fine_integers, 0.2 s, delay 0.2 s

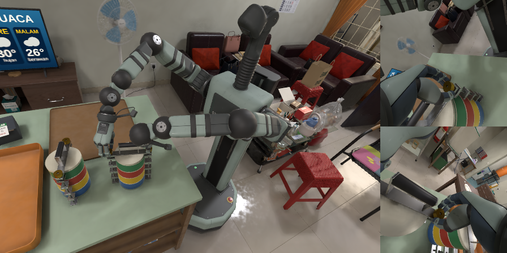R 601 -160 212, -1 0 -100, 78 63 -1, 22, tips 13 23 104, 20 57 105, 5 57 106, -8 34 48. L 479 -82 211, 0 0 -100, 65 76 0, 22, tips 13 -23 104, 20 -58 105, 6 -58 105, -8 -35 48. Base. Camera 775 330 810, -59 -45 -67, -71 69 15
60131,-16010,21212,-13439,-28288,98,2197,1283,2265,10392,2030,5701,10502,479,5743,10569,-813,3418,4831,47858,-8233,21146,-10867,-29458,34,2229,1350,-2270,10398,2021,-5761,10546,568,-5755,10483,-830,-3476,4781,0,0,0

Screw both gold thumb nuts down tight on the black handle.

60320,-15978,21192,-2251,-31222,37,2790,1290,1924,10396,2031,5952,10500,477,6042,10566,-811,3452,4795,47734,-8145,21205,475,-31366,2,2797,1356,-2062,10400,2021,-6067,10546,567,-5953,10484,-832,-3451,4771,0,-2,4
